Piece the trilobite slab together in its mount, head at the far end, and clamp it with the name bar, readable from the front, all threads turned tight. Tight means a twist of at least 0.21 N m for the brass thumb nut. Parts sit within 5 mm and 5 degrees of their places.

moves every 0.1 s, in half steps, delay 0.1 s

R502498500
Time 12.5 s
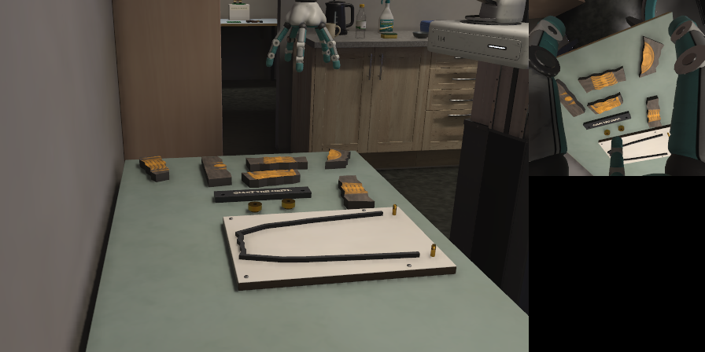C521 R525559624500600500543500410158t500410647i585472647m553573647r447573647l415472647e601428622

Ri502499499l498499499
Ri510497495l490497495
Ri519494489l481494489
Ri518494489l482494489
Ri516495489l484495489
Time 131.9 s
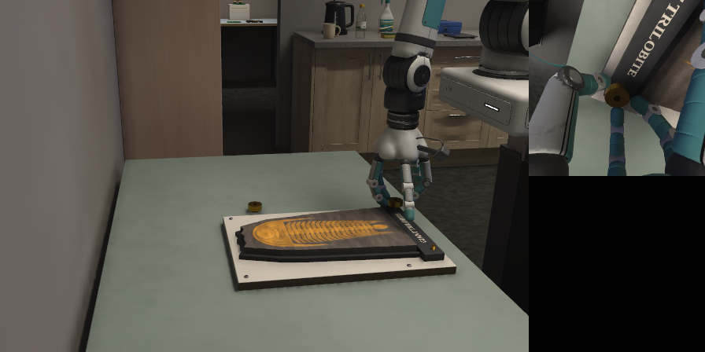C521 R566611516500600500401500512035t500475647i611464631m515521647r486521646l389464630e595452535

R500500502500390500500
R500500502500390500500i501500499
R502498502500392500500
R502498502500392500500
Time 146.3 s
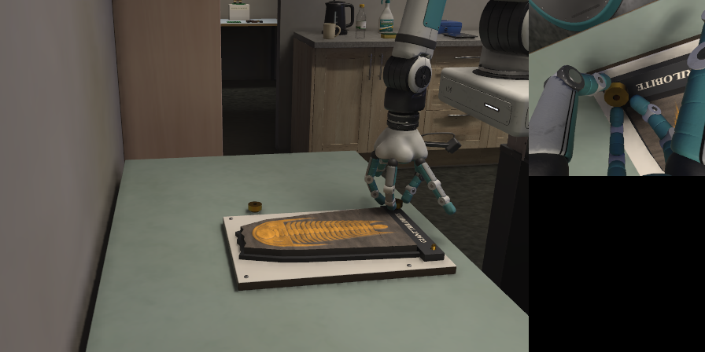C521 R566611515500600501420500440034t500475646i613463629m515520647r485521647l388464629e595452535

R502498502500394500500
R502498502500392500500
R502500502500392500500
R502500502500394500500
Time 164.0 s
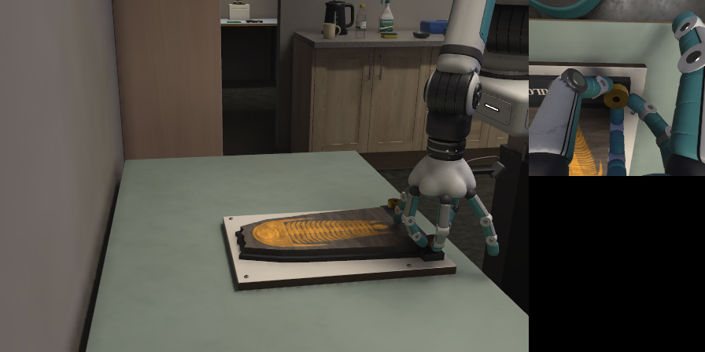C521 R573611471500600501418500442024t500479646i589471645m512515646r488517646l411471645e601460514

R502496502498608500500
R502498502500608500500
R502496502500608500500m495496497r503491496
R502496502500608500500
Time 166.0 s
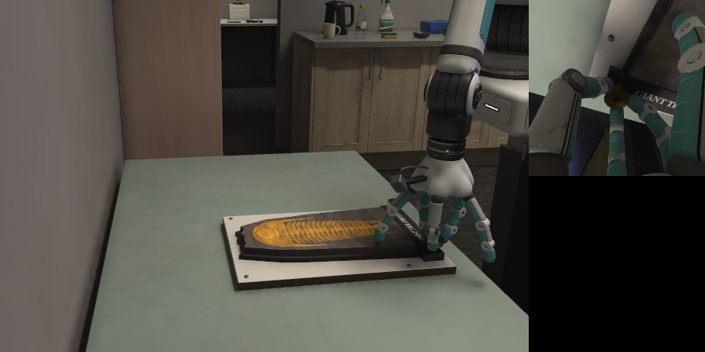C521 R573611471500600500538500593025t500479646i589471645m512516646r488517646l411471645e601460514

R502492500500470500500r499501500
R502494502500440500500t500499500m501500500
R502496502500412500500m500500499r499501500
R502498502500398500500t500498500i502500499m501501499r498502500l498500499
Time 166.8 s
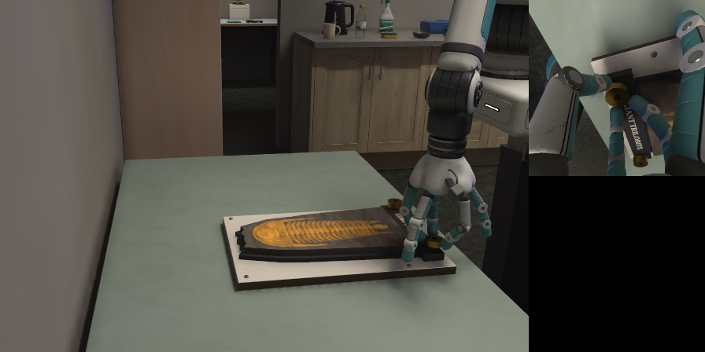C521 R574610471500600500434500575032t500476646i590471644m514520646r485520647l409471644e602459514

R502500502500396500500t500499500i517494490r500501500l484494490
R502500502500396498500
R502498502500396498500i509497493l491497494
R500498502498396500500i505499495l493498495
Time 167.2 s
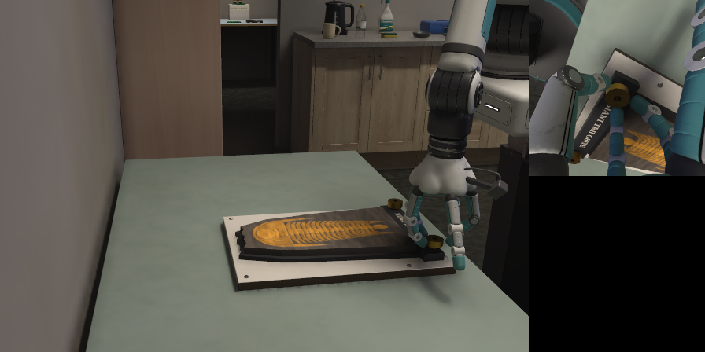C521 R574610471500600501400500508034t500475646i608465634m514520646r485521647l393465634e601459514

R502498502498396500500
R502498502500396500500i504499496
R502498502500396500500i506498494l499500499
R502498502500396500500
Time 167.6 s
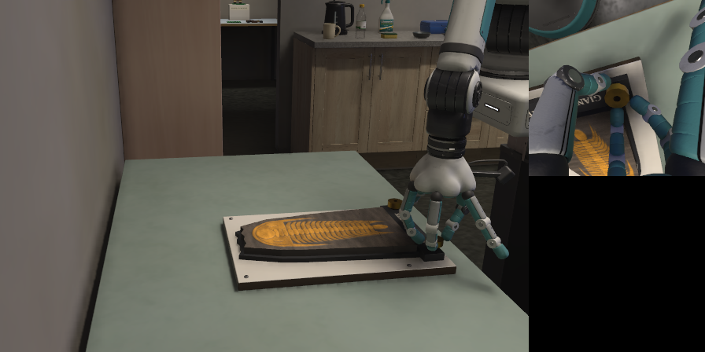C521 R574610471500600500423500436034t500475646i608465634m514521646r485521647l389464631e601459514

R500498502500396500500l498499498
R500498502500396500500i504499496
R502498502500396500500i504499496
R502498502500396500500l499500499
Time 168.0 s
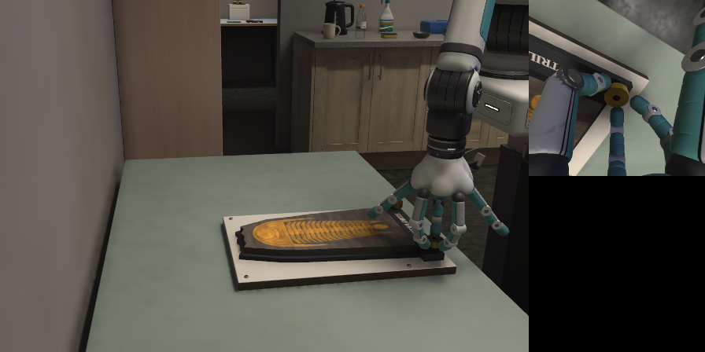C521 R574610471500600500490500401034t500475646i610465632m514521646r485521647l388463630e601459514

R502498502500396500500
R502498502500396500500
R502498502498396500500i504498496
R502498502498396500500
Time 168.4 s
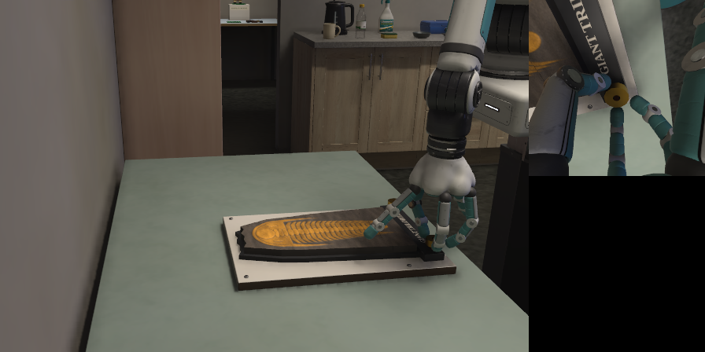C521 R574610471500600500563500422034t500475646i610465632m514521646r485521647l387463629e601459514

R502500502500396502500
R502500500500396502500i502499498
R502498500500396500500i501500499
R500498502500396500500
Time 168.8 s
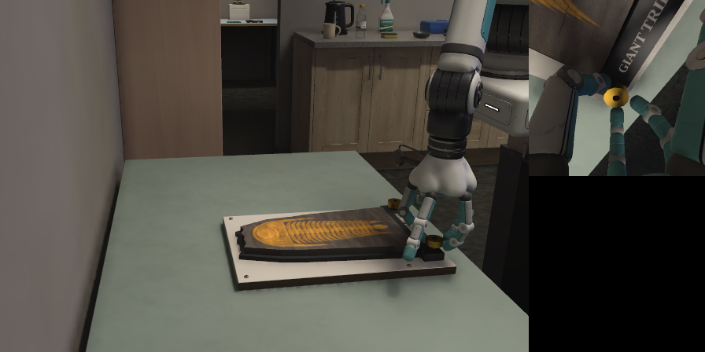C521 R574611471500600500599500488034t500475646i613463629m514521646r485521647l387463629e602459514

R500498502500396500500t500502501m499498501r502497500
R502498502500396500500t500504501m498497501r503496500
R502498502500408500500t500504500m498496500r503496500
R502498502500448500500t500506500m497495500r503496500
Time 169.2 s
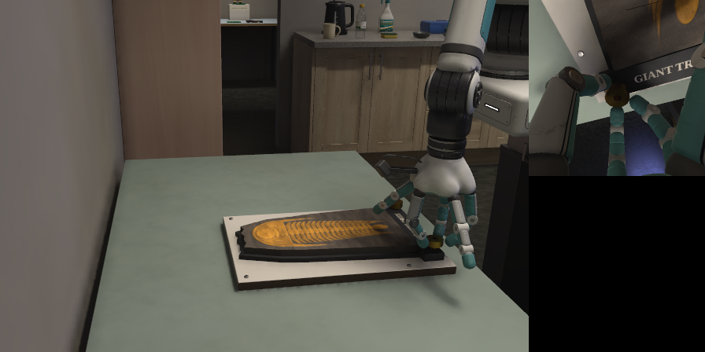C521 R574611471500600500580500560029t500478647i613463629m513519647r487518647l387463629e601459514

R502498502498488500500t500506500m497495500r503496500
R502498502498514500500t500500499m500499500r503495500
R502498502500534500500t500503497i499500501m497496497r502497498l501500501
R502500502500564500500t500507495i496501504m495494495r503495496l504501504
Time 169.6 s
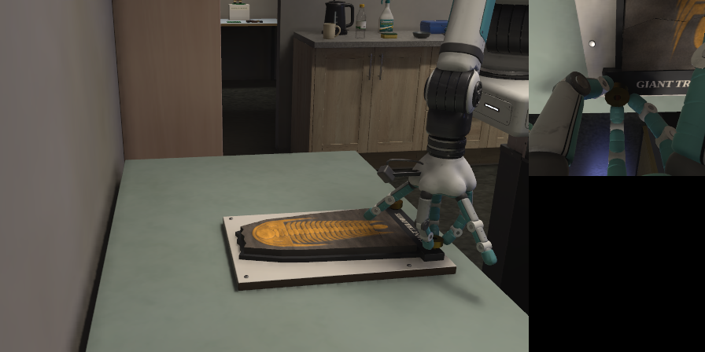C521 R574610471500600500576500565026t500479648i613463629m513517648r489516648l387463629e601459514

R500500502500590500500i494502505m495495496l506502505
R500498502500602500500t500509497i494502505m495495497l506502506
R502496502500604500500t500509496i494502505m495494497r503495497l506502505
R502496502500604500500t500509496i494502505m495493496r504494496l506502505
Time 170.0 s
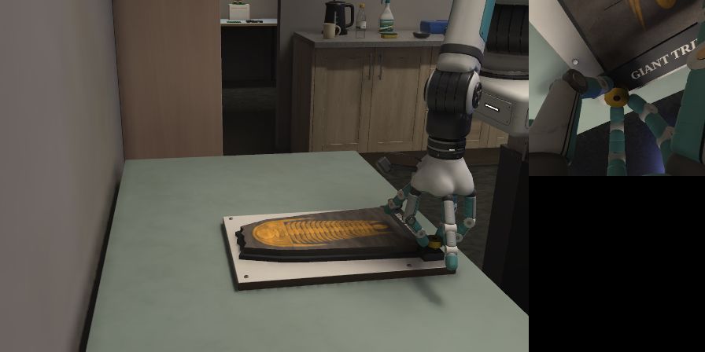C521 R574611471500600500600500505024t500480647i607465634m512517647r489516646l393465634e601459514

R502498502500604500500i494502505l506502505
R502498502500604500500i494502504l506502504
R502498502500604500500i494502504l503501502
R502498502500604500500
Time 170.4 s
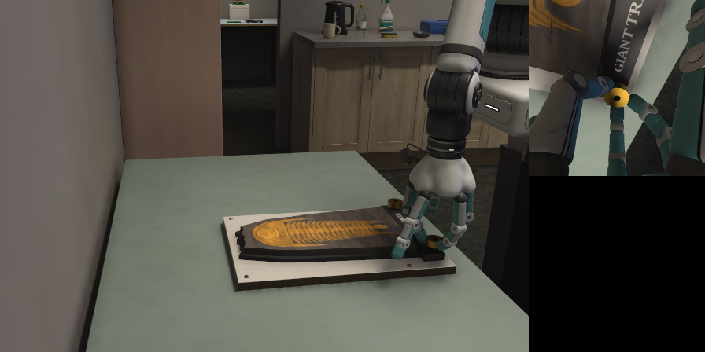C521 R573611471500600500575500434024t500480647i600467639m512517647r489516646l400468640e601460514

R502496502500604500500i495502503l504501502
R502496502500604500500
R503498503500604500500
R503498503500604500500i497501502l504501502
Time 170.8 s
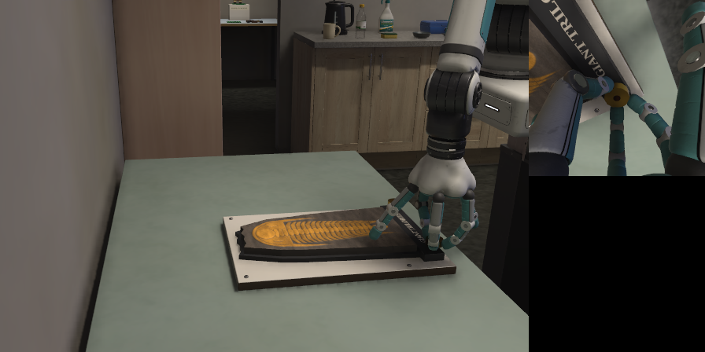C521 R573611471500600500508500400024t500480647i595469642m512517647r489516646l404469642e601460514

R502496502500604500500i497501502l504502502
R502496502500604500500
R502498502500604500500i499500500l504501502
R502498502500604500500
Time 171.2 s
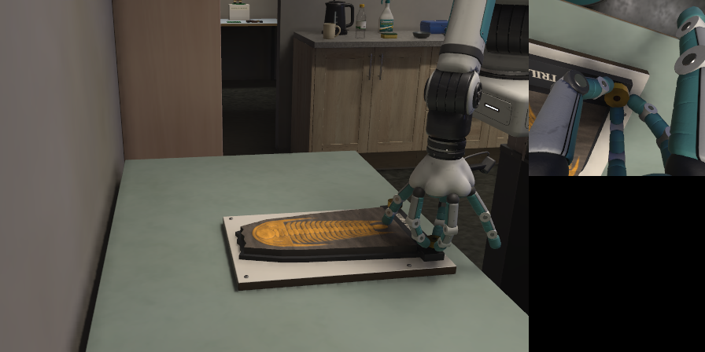C521 R573611471500600500436500423024t500480647i592470644m512517647r488516646l408470644e601460514

R502496502500604500500
R502496500500606500500i498500500l502501501
R502498500500606502500
R502498502500604502500i497501501
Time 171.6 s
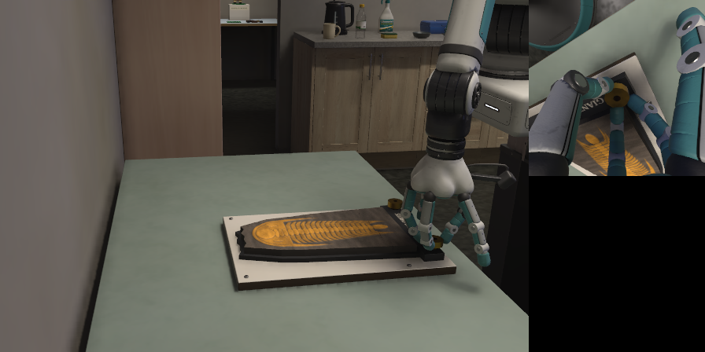C521 R573611471500600501400501490024t500480647i591470644m512517647r488516646l410471645e601460514

R502496502498606500500
R502496500498608500500
R502496500500606500500
R502496500500604500500
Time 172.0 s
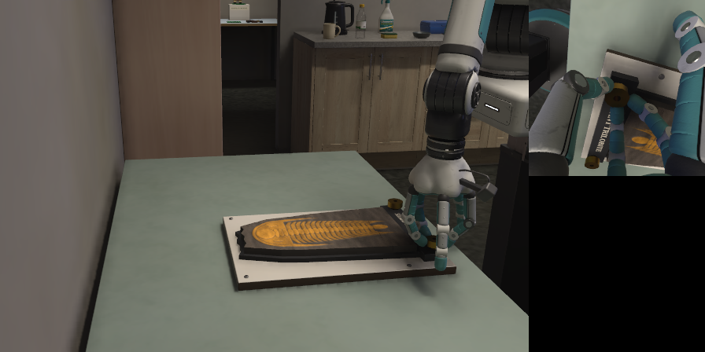C521 R574611471501600500423500564024t500481646i589471645m512517647r489516646l411471645e601460514

R502498502500604500500
R502496502500604502500
R502496502500604500500
R502498502500604500500
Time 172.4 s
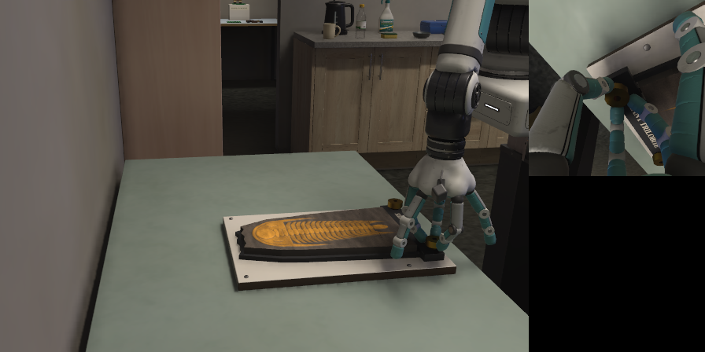C521 R574611471500600500489500599024t500481646i589471645m512517647r489516646l411471645e601460514

R502496502500588500500
R502496502500548500500
R502496502500516500500
hold
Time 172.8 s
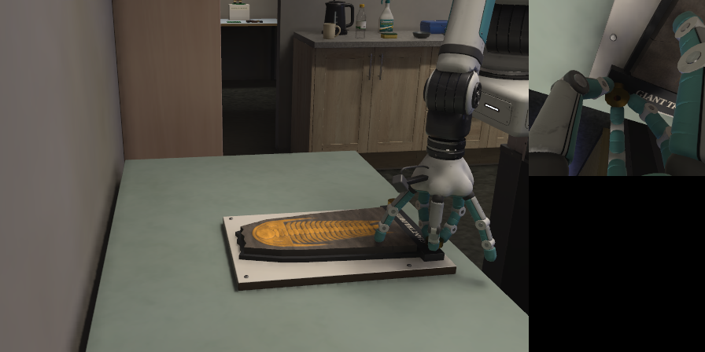C521 R574611471500600500539500592024t500480646i589471645m512517647r489516646l411471645e601460514

Rt500506497m495495497r503496498
R502496502500498500500t500504498m497497498r502497499
R502496502500494500500t500501500m500499500r500499500
R502496502500490500500t500499500m501500500r500500499
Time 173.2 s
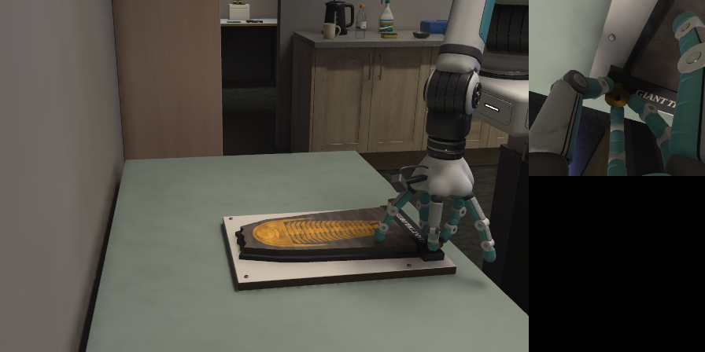C521 R574611471500600500538500592025t500480647i589471645m512517647r489516647l411471645e601460514

R502496502500482500500m501500500r500501500
R502498502500464500500t500499499m501501499r500501499
R502498502500432500500r499501500
R502498502500408500500t500497500m502503500r498503500
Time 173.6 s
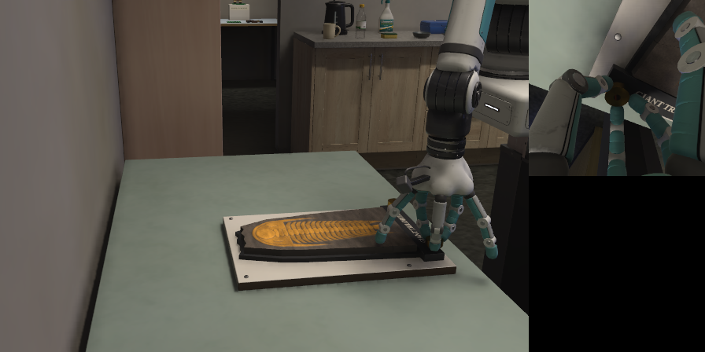C521 R574611471500600500518500598028t500478647i589471645m513518647r488517646l411471645e601460514

R502498502500398500500r498504500
R502498502500396500500r499503500
R502498502498396500500t500498500i510497494r499501500l489496494
R502498502498396500500t500499500i516495491l487496492
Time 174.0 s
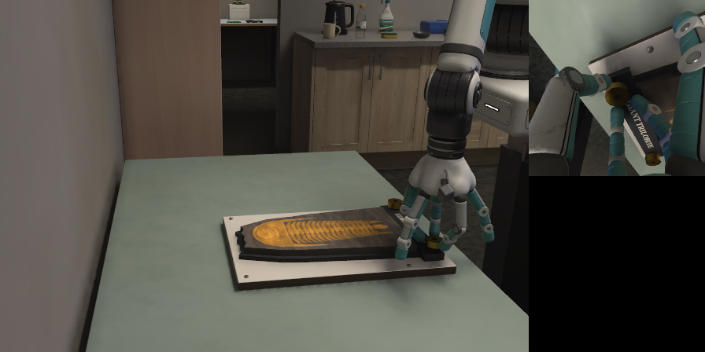C521 R574611471500600500445500584034t500476647i589471645m515521647r486521646l411471645e601459514

R500500502500396500500l484495489
R500500500500396500500i511496493l487496491
R502498500500396500500i509497492l490497493
R502498502500396500500i508498493l493498494
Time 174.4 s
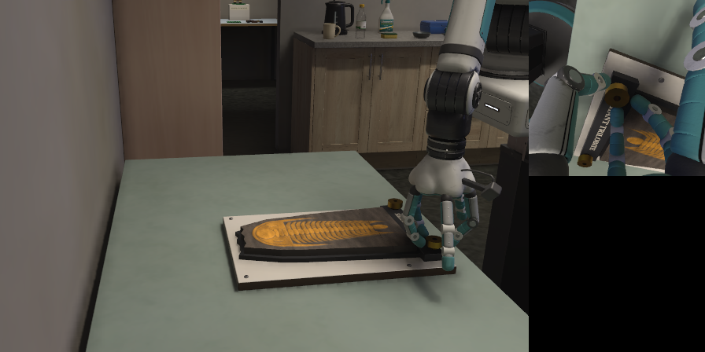C521 R574611471500600500402500522035t500475647i606466635m515521647r485520646l393465634e601460514

R502498502500396500500
R502498502500396500500i503499497l498499498
R502498502500396500500l496498496
R502498502500396500500l496498496
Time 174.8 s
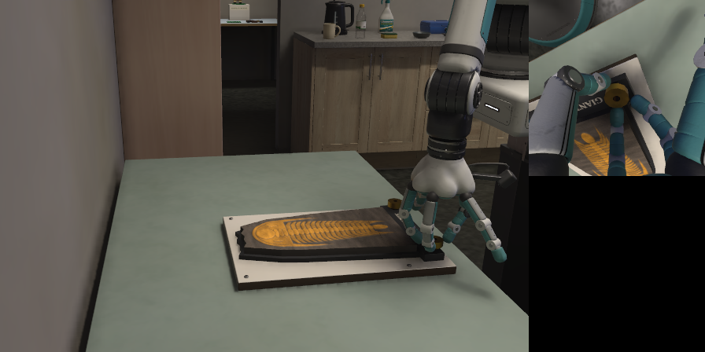C521 R574611471500600500415500447035t500475647i612464629m515521647r485520646l391465632e601460514

R502498502500396500500
R502498502500396500500
R502498502500396500500
R500498502500396500500
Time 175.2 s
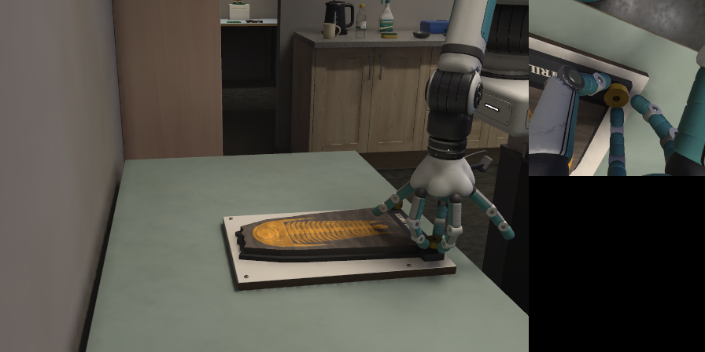C521 R574611471500600500476500403035t500475647i612464629m515521647r485520646l389464631e601460514

R500498502500396500500
R502498502500396500500
R502498502500396500500
R502498502500396500500
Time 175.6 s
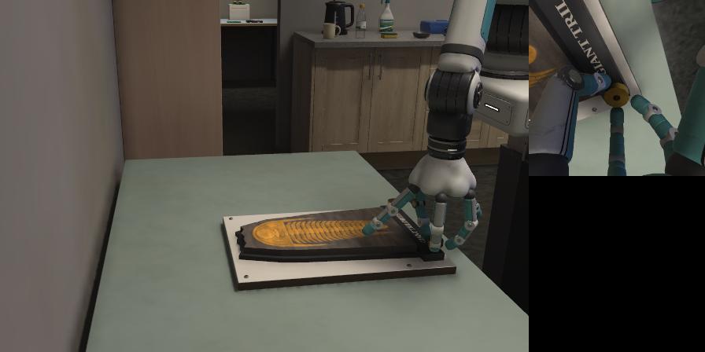C521 R574611471500600500551500414035t500475647i612464629m515521647r485520646l389464631e601460514

R502498502500396500500
R502500502500396500500
R502500502500396500500
R502498500500396500500
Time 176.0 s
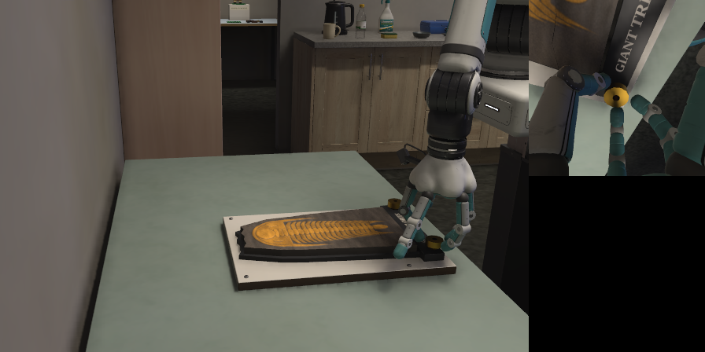C521 R574611471500600500597500474035t500475647i612464629m515521647r485520646l389464631e601460514

R500498500498396500500t500501500m499499500
R500498502498396500500t500505500m497496500r502497500
R501498504500396500500t500505500m496496500
R502498502500418500500t500505500m496495500r502496501
